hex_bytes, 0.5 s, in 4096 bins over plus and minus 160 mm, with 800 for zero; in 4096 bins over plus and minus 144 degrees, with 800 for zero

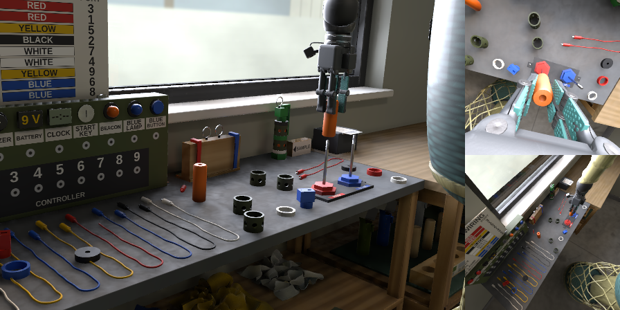R 257 187 1295, 0 100 1, 73 -1 68, 30. Base. Camera 423, 1 24 97, 100 -5 0

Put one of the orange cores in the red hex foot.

7FF8008AD800800800D18800800800
